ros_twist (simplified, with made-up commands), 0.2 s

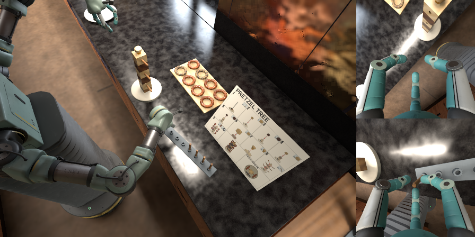R 609 -224 990, 24 35 -91, -50 -76 -42, 26, tips 0 -21 147, 19 11 146, -18 11 146. L 584 236 1278, 23 -15 -96, -36 -93 6, 45, tips 0 31 147, 26 -15 146, -26 -15 147. Base. Camera 395 -674 1888, 27 41 -87, 84 -54 1

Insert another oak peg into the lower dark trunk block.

right_twist: {linear: {x: 0.000, y: 0.000, z: 0.000}, angular: {x: 0.00, y: 0.00, z: 0.00}}
right_gripper: {position: 0.013}
right_thumb: {thumb_x: 0.000, thumb_y: 0.025, thumb_z: 0.000}
right_index: {index_x: -0.045, index_y: -0.029, index_z: 0.005}
right_middle: {middle_x: 0.044, middle_y: -0.025, middle_z: 0.005}
left_twist: {linear: {x: 0.000, y: 0.000, z: 0.000}, angular: {x: 0.00, y: 0.00, z: 0.00}}
left_gripper: {position: 0.045}
left_thumb: {thumb_x: 0.000, thumb_y: 0.000, thumb_z: 0.000}
left_index: {index_x: 0.000, index_y: 0.000, index_z: 0.000}
left_middle: {middle_x: 0.000, middle_y: 0.000, middle_z: 0.000}
cmd_vel: {linear: {x: 0.000, y: 0.000}, angular: {z: 0.00}}
